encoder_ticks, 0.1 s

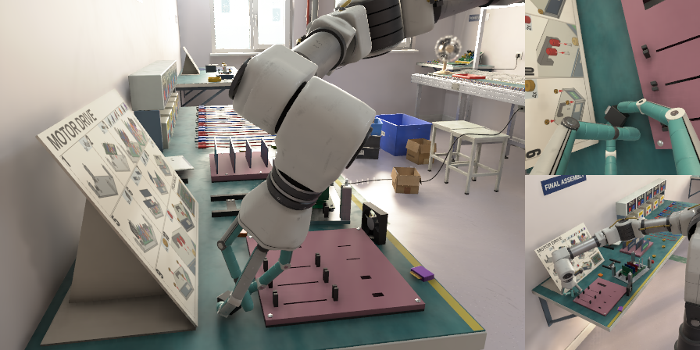R joints 75 8 -91 58 -131 87 107, 681 -61 21, 30 -40 -87, -52 69 -50, 31, tips 0 33 176, 15 6 199, -15 6 199. Torso joints 418. Base. Camera 762 423 361, -25 -91 -32, -96 27 -1
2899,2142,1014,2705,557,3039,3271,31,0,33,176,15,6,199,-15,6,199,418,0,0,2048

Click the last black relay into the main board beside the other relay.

2899,2142,1014,2705,557,3039,3271,16,0,34,176,4,4,196,-4,4,196,418,0,0,2048
